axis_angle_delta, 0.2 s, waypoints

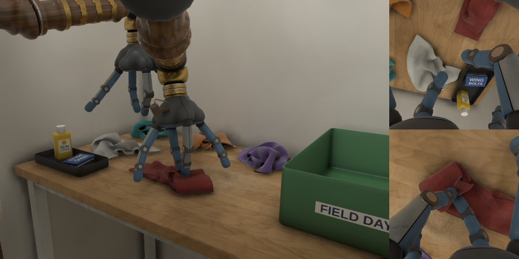R 453 -66 46, -18 -24 -95, 56 77 -30, 0, tips 0 -6 180, 115 0 177, 0 12 177, -116 0 177. L 529 131 168, 0 -1 -100, -50 -87 1, 41, tips 0 30 179, 146 0 158, 0 -30 179, -144 0 160. Base. Camera -181 -481 339, 83 50 -25, 52 -86 0

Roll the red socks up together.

right position: 0.2 0.2 -0.2; rotation: -0.49 0.48 0.73 0.9; gripper: 0.0; thumb: 0.0 2.5 -1.8; index: 0.0 0.0 0.0; middle: 0.0 -3.0 -2.1; ring: 0.0 0.0 -0.1
left position: 0.0 0.0 0.0; gripper: 4.0; thumb: 0.0 0.0 0.0; index: 0.0 0.0 0.0; middle: 0.0 0.0 0.0; ring: -0.3 0.0 -0.3
base: 0.0 0.0 0.0
